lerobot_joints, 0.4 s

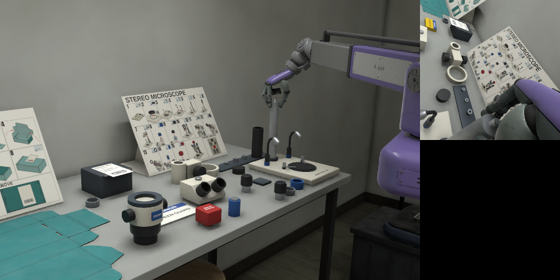R joints 44 92 241 36 -82 -76, 660 -430 240, 0 0 -100, 86 51 0, 25, tips 15 27 122, 25 66 123, 6 67 122, -9 30 75, -17 32 67. Torso joints 700. Base. Camera -48 1162 530, 51 -82 -24, -85 -53 3
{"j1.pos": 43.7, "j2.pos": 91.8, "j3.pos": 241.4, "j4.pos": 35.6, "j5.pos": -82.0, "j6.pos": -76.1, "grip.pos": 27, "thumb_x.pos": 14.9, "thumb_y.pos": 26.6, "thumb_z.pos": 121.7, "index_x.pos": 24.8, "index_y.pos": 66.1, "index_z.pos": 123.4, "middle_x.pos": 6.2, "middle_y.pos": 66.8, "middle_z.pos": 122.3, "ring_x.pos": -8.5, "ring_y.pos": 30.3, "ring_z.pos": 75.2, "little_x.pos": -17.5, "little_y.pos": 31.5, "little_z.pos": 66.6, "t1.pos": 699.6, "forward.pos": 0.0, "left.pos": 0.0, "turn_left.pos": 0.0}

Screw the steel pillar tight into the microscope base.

{"j1.pos": 39.6, "j2.pos": 92.0, "j3.pos": 167.1, "j4.pos": 15.9, "j5.pos": -58.6, "j6.pos": -27.5, "grip.pos": 10, "thumb_x.pos": 17.3, "thumb_y.pos": 43.5, "thumb_z.pos": 116.8, "index_x.pos": 22.9, "index_y.pos": 55.3, "index_z.pos": 121.5, "middle_x.pos": 6.4, "middle_y.pos": 59.6, "middle_z.pos": 120.6, "ring_x.pos": -8.4, "ring_y.pos": 28.7, "ring_z.pos": 69.2, "little_x.pos": -16.5, "little_y.pos": 30.5, "little_z.pos": 59.9, "t1.pos": 699.6, "forward.pos": 0.0, "left.pos": 0.0, "turn_left.pos": 0.0}
